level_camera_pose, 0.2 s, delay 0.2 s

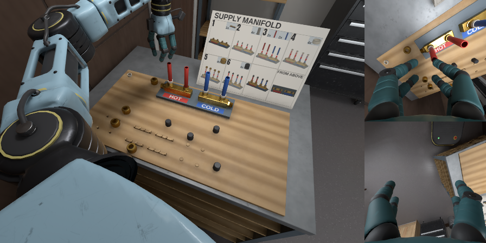R 503 200 -12, 0 100 0, -72 0 69, 112, tips 19 -66 131, 19 66 131, -19 66 131, -19 -66 131. L -72 362 581, -6 100 -6, 60 -1 -80, 27, tips 18 22 131, 19 -21 131, -19 -22 131, -19 22 131. Base. Head 44 53. Camera 560, 0 80 60, 100 0 0
R626550247500600500428500569112t500500500i500500500m500500500r500500500 L482591395494600494560499420027t500500500i500500500m500500500r500500500 B500500500 E500500

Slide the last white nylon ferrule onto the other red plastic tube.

L459607406496600493584500446027t500501500
